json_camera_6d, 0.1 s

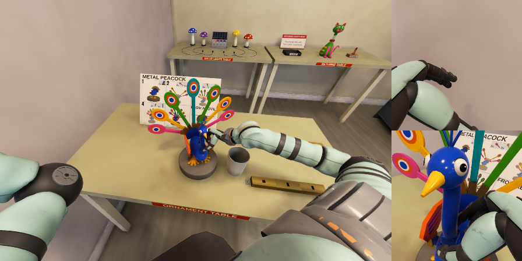R 27 60 616, -65 66 38, -29 -68 68, 19, tips 12 17 104, 13 62 105, 6 36 60. L -591 9 106, -69 -33 64, 67 -62 41, 81, tips 13 10 103, 18 -89 104, 3 -89 105. Base. Head -28 43. Camera 649, 0 -73 -68
{"right": {"position": [0.027, 0.060, 0.616], "rotation": [-0.699, -0.336, -0.631, -0.288, -0.676, 0.678], "gripper": 0.019, "thumb": [0.012, 0.017, 0.104], "index": [0.013, 0.062, 0.105], "middle": [0.006, 0.036, 0.060]}, "left": {"position": [-0.591, 0.009, 0.106], "rotation": [-0.261, -0.716, -0.647, 0.671, -0.617, 0.411], "gripper": 0.081, "thumb": [0.013, 0.010, 0.103], "index": [0.018, -0.089, 0.104], "middle": [0.003, -0.089, 0.105]}, "base": [0.000, 0.000, 0.000], "head": [-0.490, 0.744]}

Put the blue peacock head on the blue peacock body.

{"right": {"position": [0.037, 0.050, 0.611], "rotation": [-0.699, -0.336, -0.631, -0.288, -0.676, 0.678], "gripper": 0.022, "thumb": [0.012, 0.015, 0.104], "index": [0.013, 0.063, 0.105], "middle": [0.005, 0.036, 0.062]}, "left": {"position": [-0.591, 0.009, 0.106], "rotation": [-0.261, -0.715, -0.648, 0.671, -0.617, 0.410], "gripper": 0.081, "thumb": [0.013, 0.010, 0.103], "index": [0.018, -0.089, 0.104], "middle": [0.003, -0.089, 0.105]}, "base": [0.000, 0.000, 0.000], "head": [-0.490, 0.744]}
